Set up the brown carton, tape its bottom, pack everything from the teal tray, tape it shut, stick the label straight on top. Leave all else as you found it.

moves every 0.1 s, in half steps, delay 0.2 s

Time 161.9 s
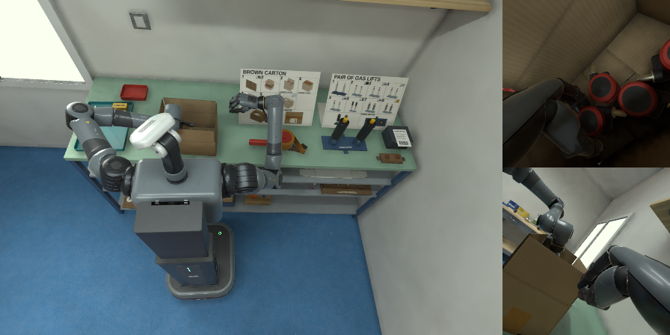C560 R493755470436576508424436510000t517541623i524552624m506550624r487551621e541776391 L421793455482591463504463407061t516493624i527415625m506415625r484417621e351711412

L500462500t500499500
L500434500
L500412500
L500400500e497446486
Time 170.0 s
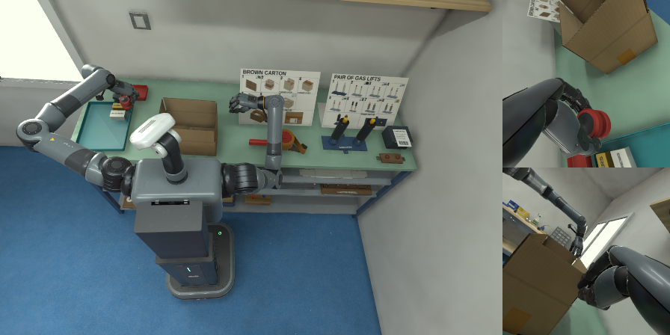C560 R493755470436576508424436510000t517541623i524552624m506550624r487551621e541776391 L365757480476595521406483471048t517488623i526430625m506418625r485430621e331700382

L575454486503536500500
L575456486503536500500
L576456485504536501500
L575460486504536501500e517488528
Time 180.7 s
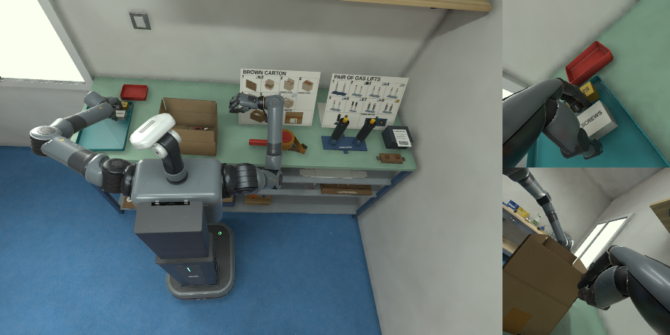C560 R493755470436576508424435509000t517541623i524552624m506550624r487551621e541776391 L335796491499600498507499400062t516492623i527414625m506413624r484414621e330714385

L500512497
hold
hold
L499508501
L500504506
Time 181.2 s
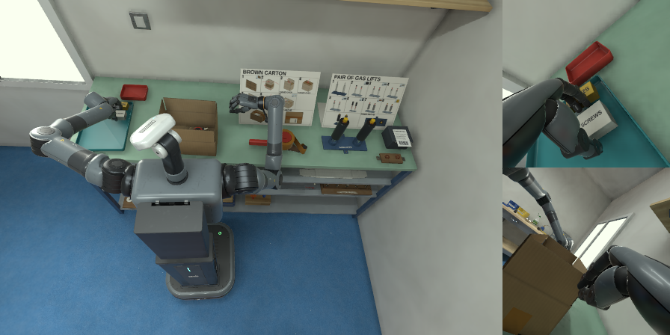C560 R493755470436576508424435509000t517541623i524552624m506550624r487551621e541776391 L335796491499600499507499400062t516492623i527414625m506414624r484414621e330714385

L500508506m500500501
L500512503
L500514500m500497501
hold
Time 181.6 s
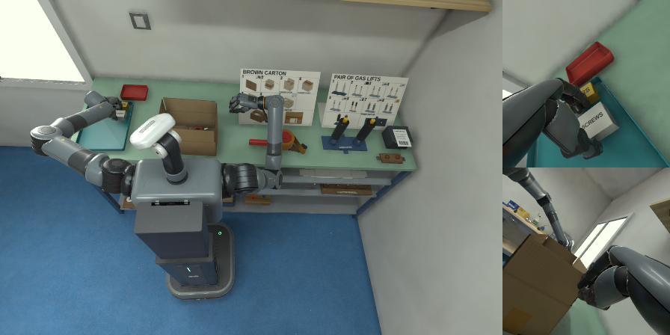C560 R493755470436576508424435509000t517541623i524552624m506550624r487551621e541776391 L335796492499600498507499400060t516492623i527414625m506417624r484414621e331714386

Lm500496501
Lm500495501
L500510500
L499498499
L499480499m500495500
L500456497m500496500
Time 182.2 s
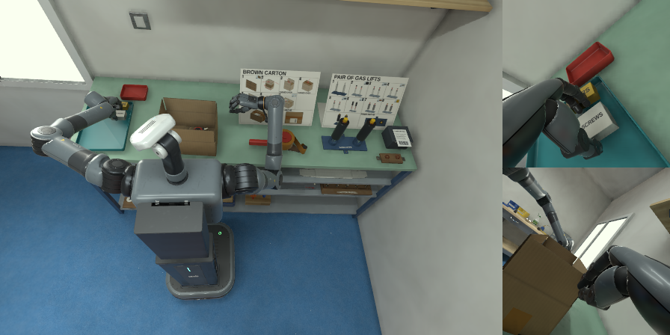C560 R493755470436576508424435509000t517541623i524552624m506550624r487551621e541776391 L335796492499600498507498400061t516492623i527414625m506416625r484414621e330714385

L503442494m500500499
L503446494m500502499e498474490
L501460496e500478494
L499480499
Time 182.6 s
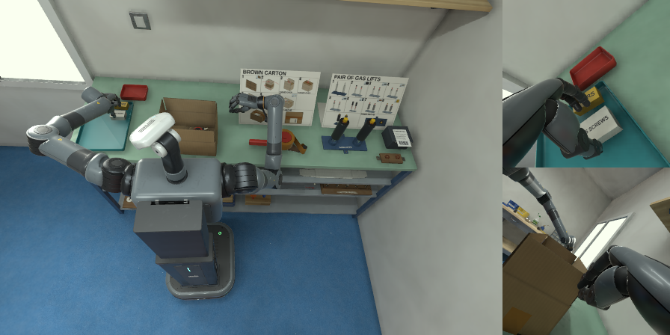C560 R493755470436576508424436510000t517541623i524552624m506550624r487551621e541776391 L336785491500600497507497400062t516492623i527414625m506412625r484414621e330709383

Lm500501500
L500500500
hold
L501504499
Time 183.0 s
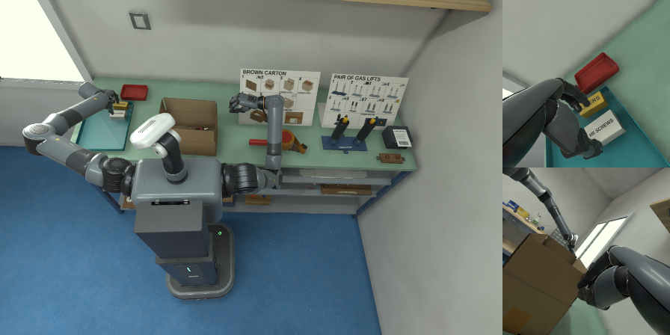C560 R493755470436576508424436510000t517541623i524552624m506550624r487551621e541776391 L335783491500600497507497400062t516492623i527414625m506414624r484414621e330708382

L501528499
L500552500500498500500
L499556499
L500548497
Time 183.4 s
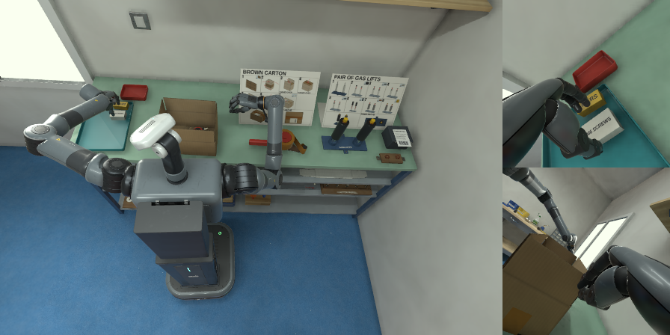C560 R493755470436576508424436510000t517541623i524552624m506550624r487551621e541776391 L336789491500600497507497400062t516492623i527414625m506414624r484414621e330710384

L501534490
L501522484
L500516483
L501512484
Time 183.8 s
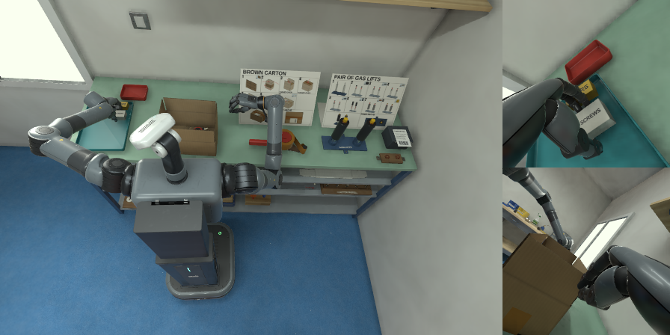C560 R493755470436576508424436510000t517541623i524552624m506550624r487551621e541776391 L336797489500600497508497400062t516492623i527414625m506414624r484414621e330713384

L501506490
hold
hold
hold
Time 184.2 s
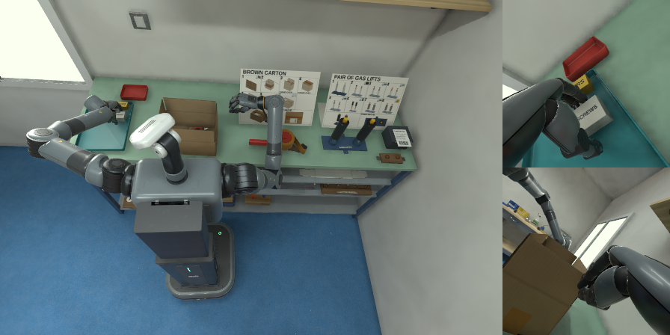C560 R493755470436576508424436510000t517541623i524552624m506550624r487551621e541776391 L336798487500600497508497400062t516492623i527414625m506414624r484414621e329713382

Lt500495500i500505500m500505500r500505500
hold
Lt500495500i500505500m500505500r500505500
Lt500496500i500505500m500505500r500505500
Lt500496500i500505500m500505500r500505500
Lt500496500i500505500m500505500r500505500
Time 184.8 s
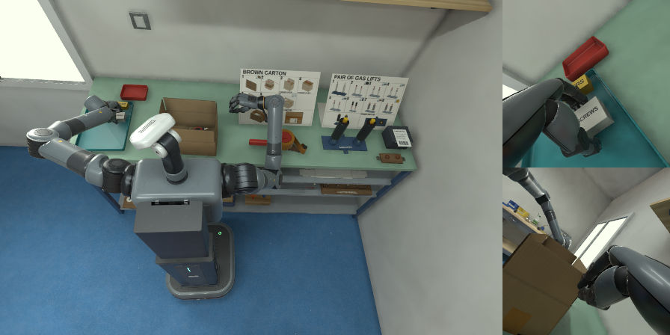C560 R493755470436576508424436510000t517541623i524552624m506550624r487551621e541776391 L336798487500600497508497400052t516487623i527419625m506419624r484419621e329713382

Lt500496500i500505500m500505500r500505500
Lt500496500i500505500m500505500r500505500
Lt500501500i500502500m500505500r500505500
Lt501496500m500499500r500501500
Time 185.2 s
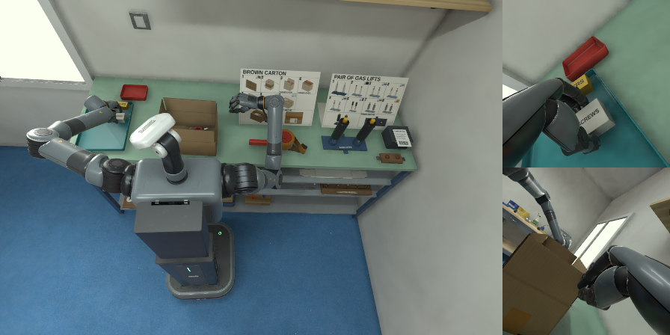C560 R493755470436576508424436510000t517541623i524552624m506550624r487551621e541776391 L336798487500600497508497400043t516484624i526424625m506424624r485425621e329713382

Lt501489498i500504499m500500499r500501500
Lt501482497i499508498m500501499r500501500
L506486500m500504499
L517464497i499510498m500506499r500503499
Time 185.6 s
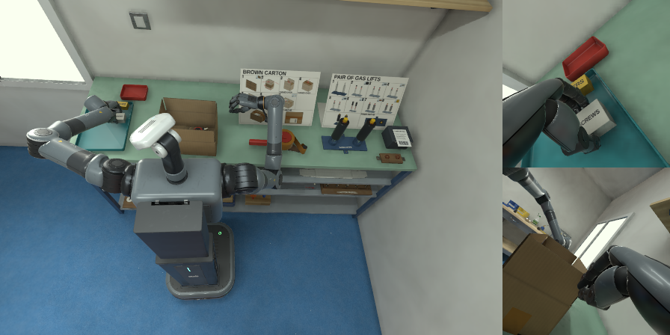C560 R493755470436576508424436510000t517541623i524552624m506550624r487551621e541776391 L336798487500600497508497400041t517483623i526425625m506425624r485426621e329713382

L535444492500502500500
L555430487500504500500m500505499
L565430485500510500500t501484497r500502500
L565436485500520500500
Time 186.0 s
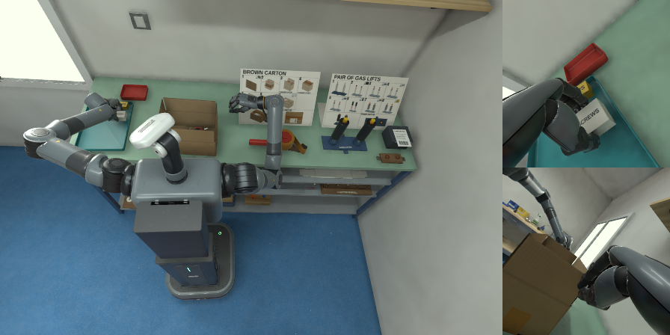C560 R493755470436576508424436510000t517541623i524552624m506550624r487551621e541776391 L342790486500600497507497400040t517482623i526425624m506426624r485426621e328709379

L562446485500530500500
L559448488500536500500e503474494
L558450487497536500500
L558450487497536500500
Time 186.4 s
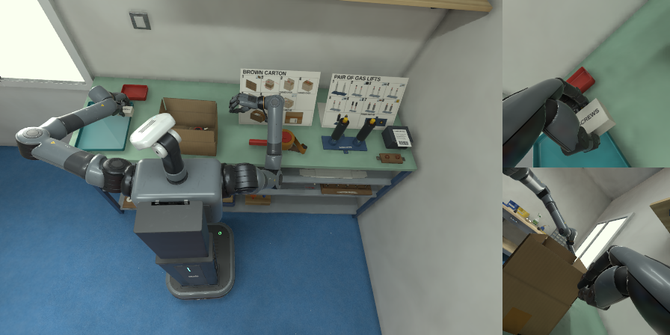C560 R493755470436576508424436510000t517541623i524552624m506550624r487551621e541776391 L356777482499600498489498401040t517482623i526425624m506426624r485426621e328703376

L558450487499538499500
L558448487499538499500
L556448488500536500500
L558448489500536500500
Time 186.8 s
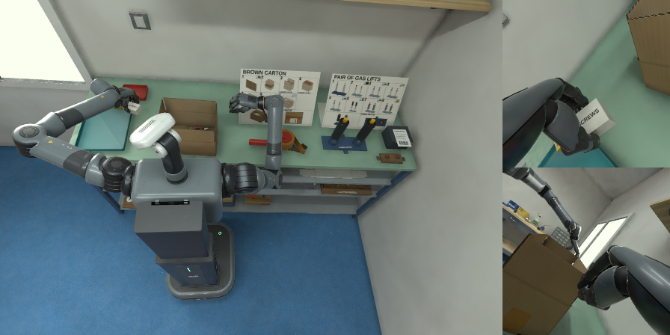C560 R493755470436576508424436510000t517541623i524552624m506550624r487551621e541776391 L370764479498600497458496409040t517482623i526425624m506426624r485426621e329700377

L558450487499536499500
L558450487499538499500
L556450488499538499500
L556450488499536499500
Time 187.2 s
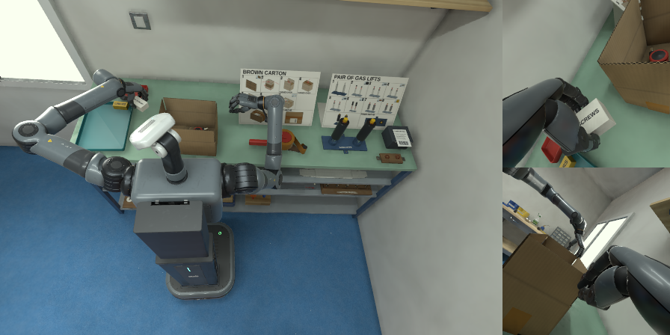C560 R493755470436576508424436510000t517541623i524552624m506550624r487551621e541776391 L383753476497600498434497425040t517482623i526425624m506426624r485426621e331698380

L556458488499536501500e516488530
L559470488499536501500
L558484487499536499500
L556492488499536499500
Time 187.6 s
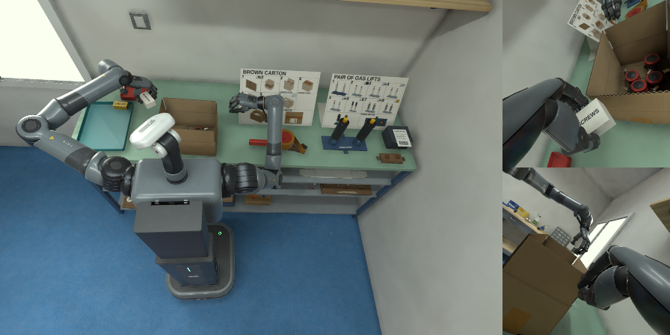C560 R493755470436576508424436510000t517541623i524552624m506550624r487551621e541776391 L394745474496600498418496443040t517482623i526425624m506426624r485426621e334696386

L556498488500536500500
L556500488500536500500
L556502485500536500500
L558500487499536499500
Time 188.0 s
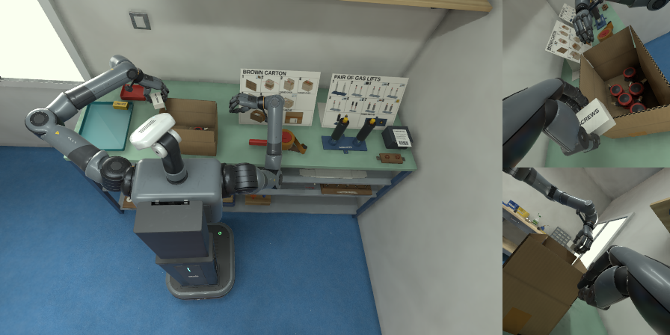C560 R493755470436577508424436510000t517541623i524552624m506550624r487551621e541776391 L409744471496600499404496472040t517482623i526425624m506426624r485426621e338698394

L559504488499534499500e530502541
L563510486500530500500
L573518482500522500500
L585526479500512500500
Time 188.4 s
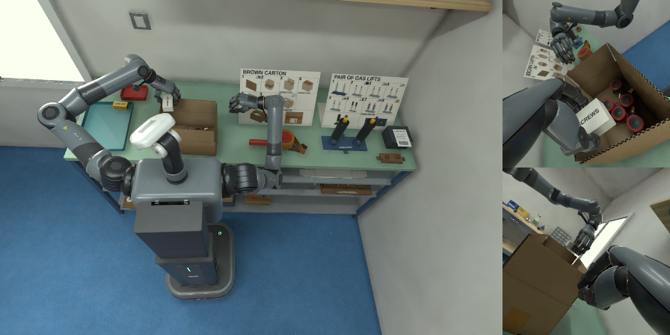C560 R493755470436577508424436510000t517541623i524552624m506550624r487551621e541776391 L421744469496600500400496495040t517482623i526425624m506426624r485426621e344699403

L592532478500506500500
L597534478e541506538
L586544481e540504533
L566558484
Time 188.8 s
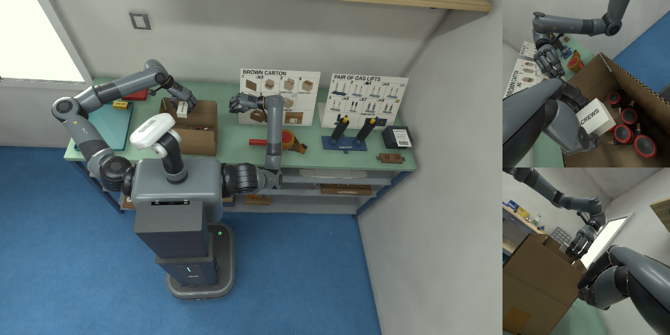C560 R493755470436577508424436510000t517541623i524552624m506550624r487551621e541776391 L440751464496600500400496504040t517482623i526425624m506426624r485426621e353702412

L541578490
L516596496
L501600499e506538508
L497592500t500484497i499509499r500503499e501536504
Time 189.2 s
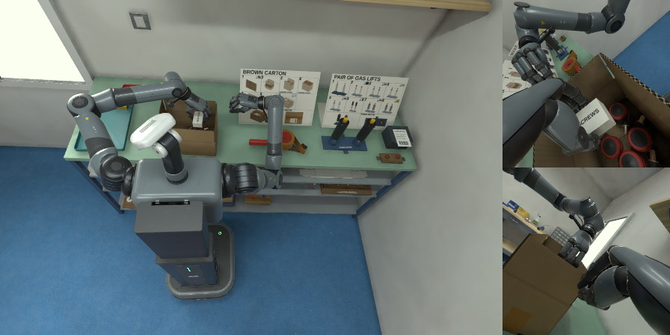C560 R493755470436576508424436510000t517541623i524552624m506550624r487551621e541776391 L453769461496600500400496504040t517482623i526425624m506426624r485426621e358708417

Re500500500 L499570501e503530503
L500548500501500499500e504522504
L499526499e499514499
L499508499e499500499
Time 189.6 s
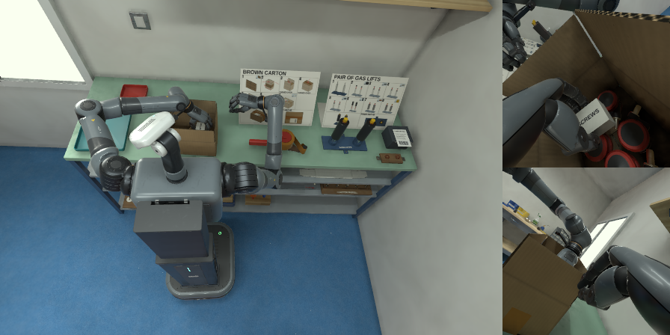C560 R493756470436576508424436510000t517541623i524552624m506550624r487551621e541776390 L453784462496600500400496504040t516482623i526426625m506425624r485426621e359715418

L499502499
hold
hold
Lt500492499i500505499m500502499r500501500
